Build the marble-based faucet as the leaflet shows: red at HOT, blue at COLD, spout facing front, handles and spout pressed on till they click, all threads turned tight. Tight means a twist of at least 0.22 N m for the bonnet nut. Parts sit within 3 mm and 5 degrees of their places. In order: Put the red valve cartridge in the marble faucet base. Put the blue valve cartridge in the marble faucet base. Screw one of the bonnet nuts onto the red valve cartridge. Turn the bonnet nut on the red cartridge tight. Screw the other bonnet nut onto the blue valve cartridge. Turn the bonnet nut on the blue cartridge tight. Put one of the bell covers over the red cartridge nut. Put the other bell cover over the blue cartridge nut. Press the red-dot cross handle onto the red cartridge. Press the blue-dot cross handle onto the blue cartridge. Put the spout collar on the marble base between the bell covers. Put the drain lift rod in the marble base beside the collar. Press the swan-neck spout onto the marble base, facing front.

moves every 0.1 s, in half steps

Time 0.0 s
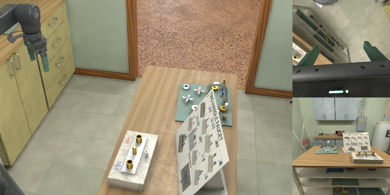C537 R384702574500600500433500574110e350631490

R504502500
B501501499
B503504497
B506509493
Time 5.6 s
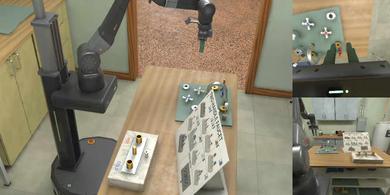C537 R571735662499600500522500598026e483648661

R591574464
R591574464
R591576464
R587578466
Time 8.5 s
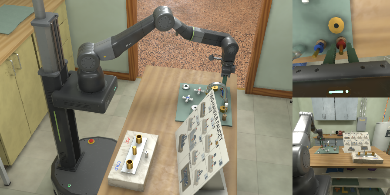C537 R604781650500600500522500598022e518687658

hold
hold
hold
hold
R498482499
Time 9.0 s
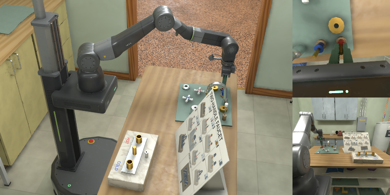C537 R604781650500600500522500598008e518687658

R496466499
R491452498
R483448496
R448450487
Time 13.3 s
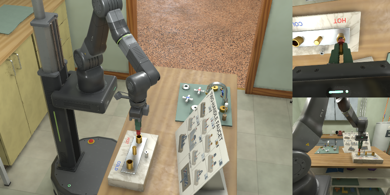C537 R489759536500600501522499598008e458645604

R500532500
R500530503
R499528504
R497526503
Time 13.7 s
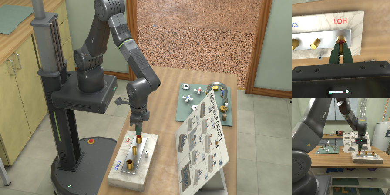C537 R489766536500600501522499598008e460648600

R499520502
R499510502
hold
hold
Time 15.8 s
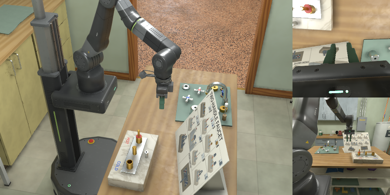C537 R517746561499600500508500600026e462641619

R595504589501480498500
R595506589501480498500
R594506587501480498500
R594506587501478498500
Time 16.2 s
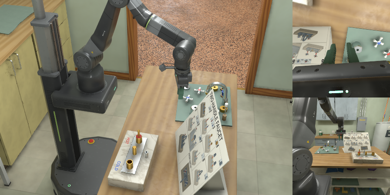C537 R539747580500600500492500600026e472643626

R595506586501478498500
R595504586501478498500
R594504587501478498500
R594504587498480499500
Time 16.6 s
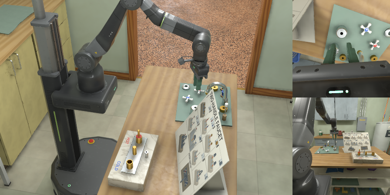C537 R558748597500600500477500597026e483649633

R594506587498480499500
R597506587501482498500
R595504586501482498500
R594508585501484498500
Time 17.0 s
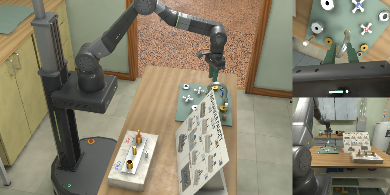C537 R582750618500600500462500592026e497658641

R594516585501486498500
R584536577501488498500
R569562564501492498500
R546572542501496498500
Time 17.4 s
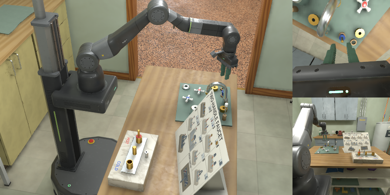C537 R600760634500600500455500589026e511674649

R519568518
R502546501
R497520497
hold
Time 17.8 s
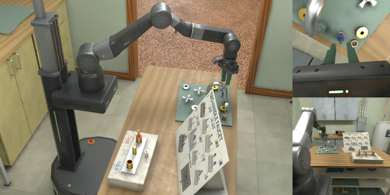C537 R601768635500600500455500589026e515680650

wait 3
R497498497
R495498496
hold
hold
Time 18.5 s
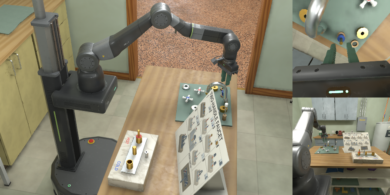C537 R601768635500600500455500589026e514680650

hold
R500514500
R500532500
R500544500
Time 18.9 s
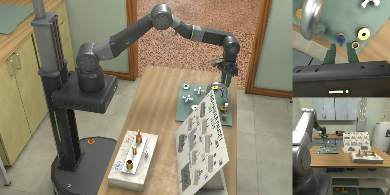C537 R602773635500600500455500589026e515682650

R498546499
R497538500
R497528500498500499500
hold
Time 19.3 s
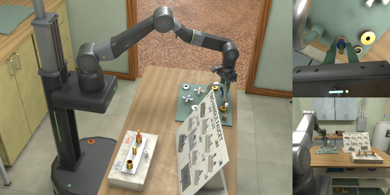C537 R602781635500600500455500589026e517685650

R498502499
hold
R498498499500500500474
R497498500
hold
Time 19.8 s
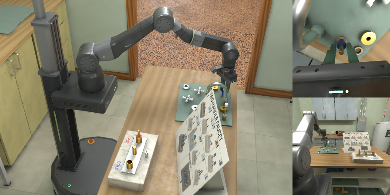C537 R602781635500600500455500589023e518685650

hold
hold
hold
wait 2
R498484499
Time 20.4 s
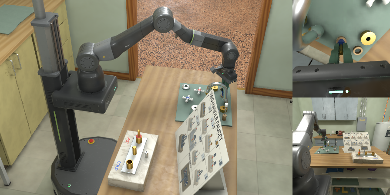C537 R602781635500600500455500589009e517685650

R498466499
R497450500
R497440500
R498418499
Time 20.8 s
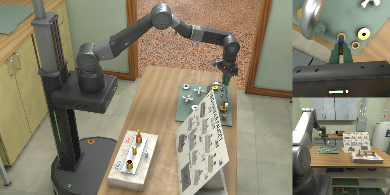C537 R602769635501600500455500589009e515681650

R497396497
R488384490
R475386476
R455410448
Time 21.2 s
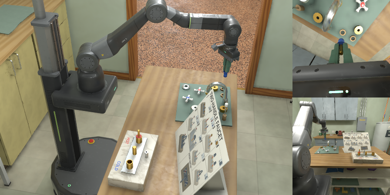C537 R598745631501600500454501589009e509672649

R434440426
R422470413
R417490409
R416502408
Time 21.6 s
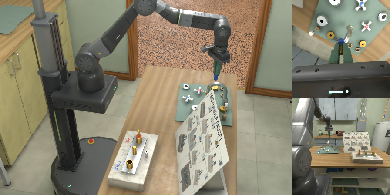C537 R581740612501600500455500589009e497659641

R416506408
R416506408
R417506409
R417506409
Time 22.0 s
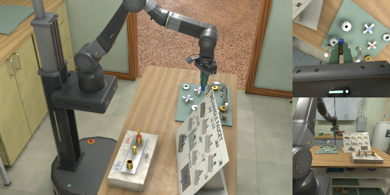C537 R563742591501600500455500589009e486651632

R417506409
R416506408
R416506408
R417506409499500502500
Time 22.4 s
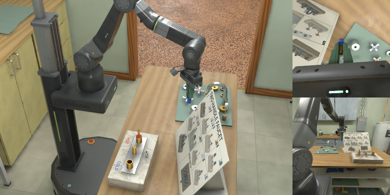C537 R544744570501600500454500589009e478647623

R417506409
R417506409
R417506409
R416506410
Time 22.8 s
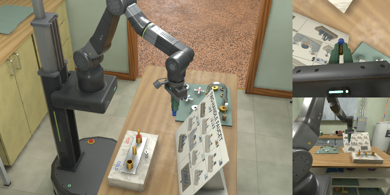C537 R526745550500600500454500589009e471647614

R416506410
R417506409
R419506410
R418506412
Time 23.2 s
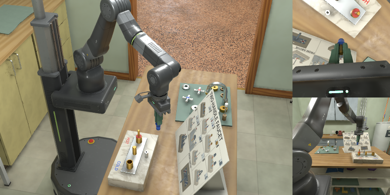C537 R510747532500600500454500589009e466649603

R416506410
R417504409
R418506412
R421512414
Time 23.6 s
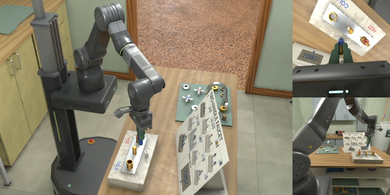C537 R490749509500600500454500589009e460654591

R427518422
R450528447
R474534475
R491522492
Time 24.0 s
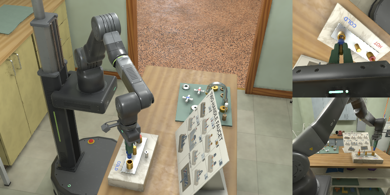C537 R480756498500600500454500589009e457660581

hold
hold
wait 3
R499498507
hold
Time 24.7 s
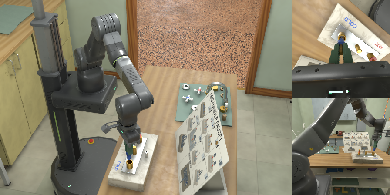C537 R480756498500600500454500589009e457660581

hold
hold
R499512502
R497524503
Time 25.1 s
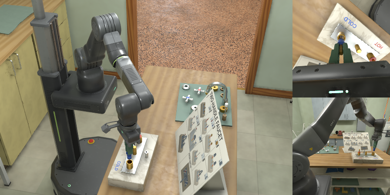C537 R480756499500600500454500589009e457661581

R497530503
R499530502500500500500
R499532502
R500530503
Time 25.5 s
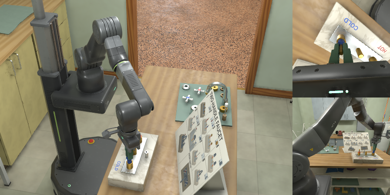C537 R480764499500600500454500589009e458663578

R499526504
R497520503
R499510502
R499502502
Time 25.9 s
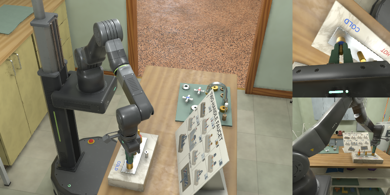C537 R480769499500600500454500589009e459665577

hold
hold
R499500502500500500513
hold
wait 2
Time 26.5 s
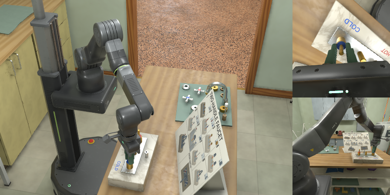C537 R480769499500600500454500589022e459665577

hold
hold
R499490504
R499476504
R499456504
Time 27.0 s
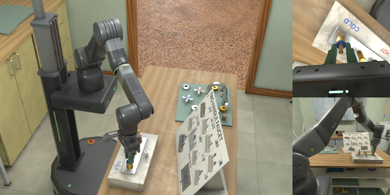C537 R480767499500600500454500589022e459664578

R502434507
R512418526500500500527
R527414555
R542432583
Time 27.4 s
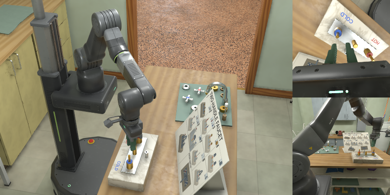C537 R484751505500600500454500589028e457656586

R552466602
R559492610
R559506613
R559510613
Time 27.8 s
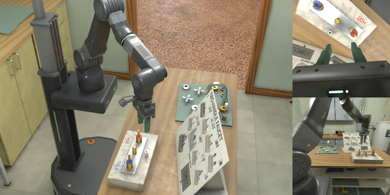C537 R495747525500600500454500589049e459647602

R559510613
R559510613
R558510614
R558510614501502498500
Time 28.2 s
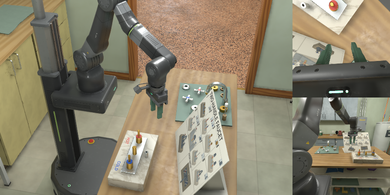C537 R510750553500600500455500589049e462642615

R559508613
R559510613
R559510613
R557510612
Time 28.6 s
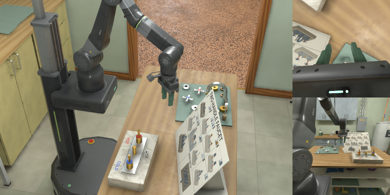C537 R523753578500600500455500589049e466640627

R559510610
R560512611
R560512611
R563512611500502500500
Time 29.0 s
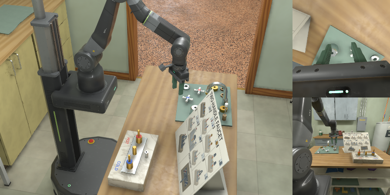C537 R537755602500600500455500589049e471641636

R567514607
R571518602
R575520597
R581524593
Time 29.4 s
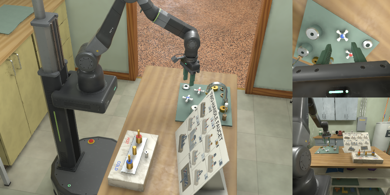C537 R551759622499600499456501590049e481646646

R588528585
R594534575
R599540563
R601546554
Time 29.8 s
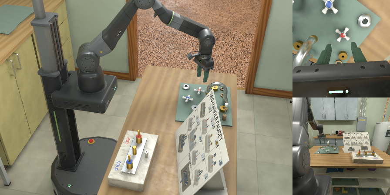C537 R574767642499600499456500590049e497659654

R599550547
R578550535
R544550519
R519536506
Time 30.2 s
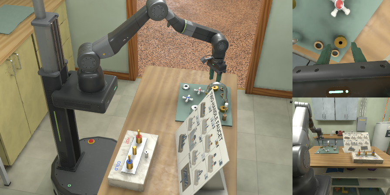C537 R591779651499600499456500590049e510675659

R506516500
hold
R497498497501502498500
hold
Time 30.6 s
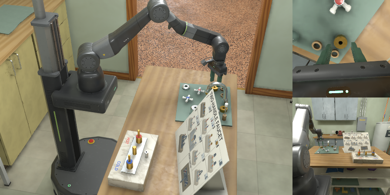C537 R592781651500600500457500590049e511676659

hold
hold
hold
R498498496
hold
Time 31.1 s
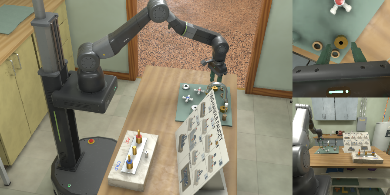C537 R592781650500600500457500590049e511676659

hold
R498498499
hold
R498500499
R498516499500498500500
R498534499
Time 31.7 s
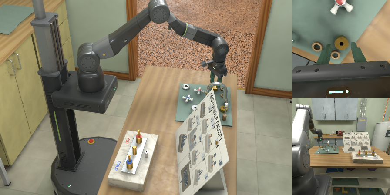C537 R592784650500600500456500590049e512677659

R497538500
R496532499
R497518500
hold
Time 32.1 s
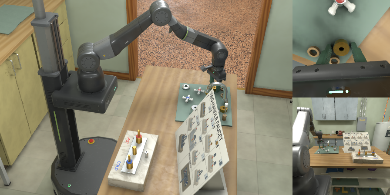C537 R592790650500600500456500590049e514680659

hold
R497498497500500500460
R498498499500500500460
R498500499500500500460
hold
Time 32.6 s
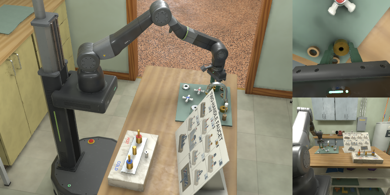C537 R592790650500600500456500590036e514680659

R498498499500500500490
R498498499500500500490
R497498500500500500490
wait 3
R497486497
R494470495
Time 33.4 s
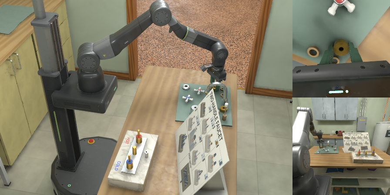C537 R592789650499600500456500590037e514680659

R478454486
R455444475
R433436462
R418434451500502500500
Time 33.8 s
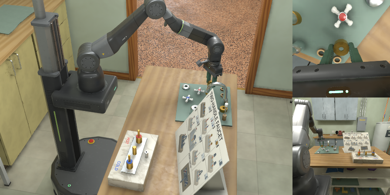C537 R583777645500600500456500590037e506668656

R413438439
R410446429500502500500
R411456422
R414464416499504502500
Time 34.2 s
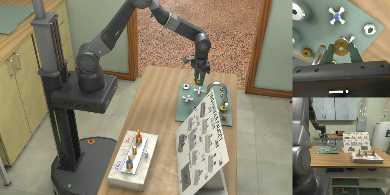C537 R564766630501600500457500591037e490652648

R417470409
R420474406499504502500
R421480404
R422484403500504500500
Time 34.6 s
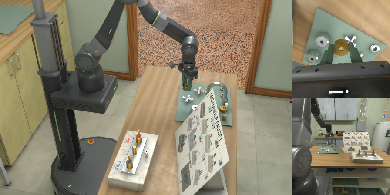C537 R546760610500600500460500592037e478645639

R424484401
R424484401499502502500
R424486401499504502500
R424486401
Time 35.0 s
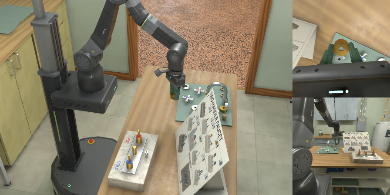C537 R529757588501600500463500593037e469641630

R424486401499504502500
R425486403
R425486403499502502500
R425486400500502500500
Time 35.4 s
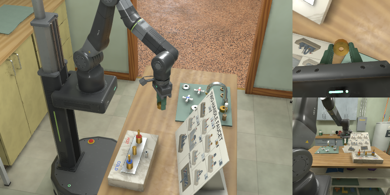C537 R512754566500600500465500594037e462640621

R425486400500502500500
R425488403499502502500
R428492405
R432500413499502502500
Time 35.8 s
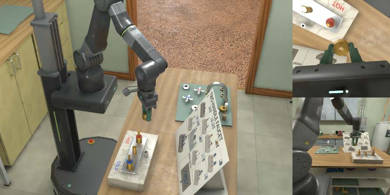C537 R496752544500600501466499594037e457642611

R452516439
R476528469
R492522491
R497506500
